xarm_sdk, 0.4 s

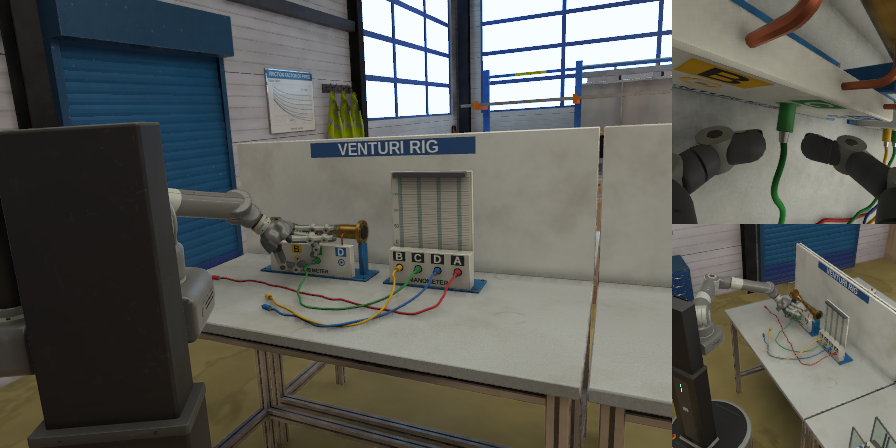R 692 -288 63, 11 -73 -68, -32 -67 67, 27, tips 0 -26 157, 30 123 158, 0 24 160, -30 125 157. Base. Camera -824 -316 479, 98 -4 -20, -5 -100 -6
arm.set_servo_cartesian([692.4, -288.0, 63.4, 135.3, -17.9, -8.2])
arm.set_gripper_position(150)
arm.move_thumb(0.0, -26.5, 157.5)
arm.move_index(30.3, 123.5, 158.2)
arm.move_middle(0.0, 23.6, 159.6)
arm.move_ring(-30.3, 125.0, 156.8)
base.move(0.0, 0.0, 0.0)

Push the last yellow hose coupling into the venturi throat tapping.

arm.set_servo_cartesian([668.9, -257.9, 89.7, 141.7, -17.6, -2.4])
arm.set_gripper_position(145)
arm.move_thumb(0.0, -25.5, 157.5)
arm.move_index(30.3, 125.3, 156.9)
arm.move_middle(0.0, 23.4, 159.7)
arm.move_ring(-30.3, 124.9, 157.0)
base.move(0.1, 0.0, 0.0)
